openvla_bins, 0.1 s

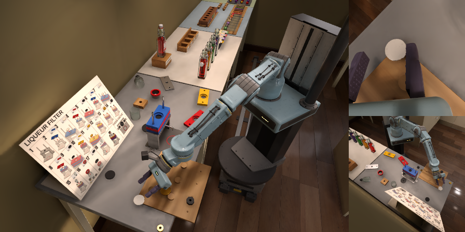R -118 242 853, -76 65 3, -49 -61 62, 51. Base. Camera 1689, 1 -72 -69

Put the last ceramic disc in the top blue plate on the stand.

125 133 129 128 127 127 181 128 128 128
